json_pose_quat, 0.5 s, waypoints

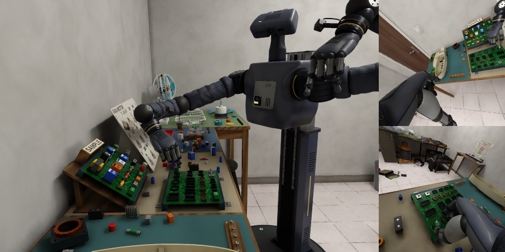R 542 -3 67, -28 0 -96, -9 100 3, 12, tips 15 28 125, 15 66 126, 6 43 74, -10 40 66, -21 39 59. L 315 406 344, 0 0 -100, -100 0 0, 72, tips 15 12 123, 15 -106 124, 6 -44 75, -10 -40 66, -22 -39 60. Base. Camera 906 815 401, -45 -87 -21, -88 47 -3
{"right": {"position": [0.542, -0.003, 0.067], "rotation": [0.139, 0.048, -0.989, -0.006], "gripper": 0.012, "thumb": [0.015, 0.028, 0.125], "index": [0.015, 0.066, 0.126], "middle": [0.006, 0.043, 0.074], "ring": [-0.010, 0.040, 0.066], "little": [-0.021, 0.039, 0.059]}, "left": {"position": [0.315, 0.406, 0.344], "rotation": [0.001, 0.707, -0.707, 0.001], "gripper": 0.072, "thumb": [0.015, 0.012, 0.123], "index": [0.015, -0.106, 0.124], "middle": [0.006, -0.044, 0.075], "ring": [-0.010, -0.040, 0.066], "little": [-0.022, -0.039, 0.060]}, "base": [0.000, 0.000, 0.000]}

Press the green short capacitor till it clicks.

{"right": {"position": [0.539, -0.002, 0.070], "rotation": [0.003, 0.044, -0.999, 0.000], "gripper": 0.005, "thumb": [0.015, 0.033, 0.125], "index": [0.016, 0.060, 0.126], "ring": [-0.010, 0.040, 0.065]}, "left": {"index": [0.016, -0.106, 0.124], "middle": [0.006, -0.043, 0.075], "ring": [-0.010, -0.040, 0.067], "little": [-0.021, -0.039, 0.060]}}
